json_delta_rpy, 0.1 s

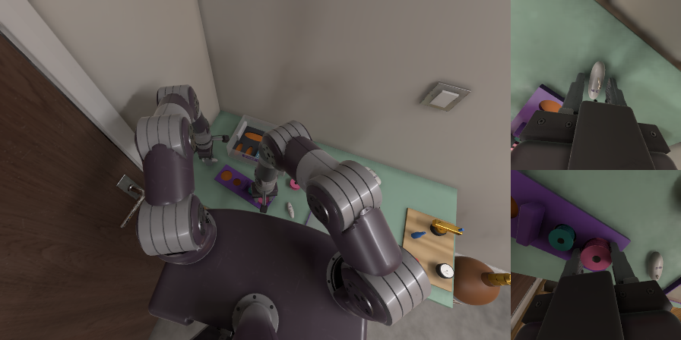R 316 66 805, -1 1 -100, 37 -93 -2, 46. L 436 341 798, -5 -2 -100, 97 24 -5, 37. Base. Camera 3 18 1716, 42 11 -90, 25 -97 0

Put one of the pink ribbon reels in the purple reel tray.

{"right": {"grip": 0.39}}
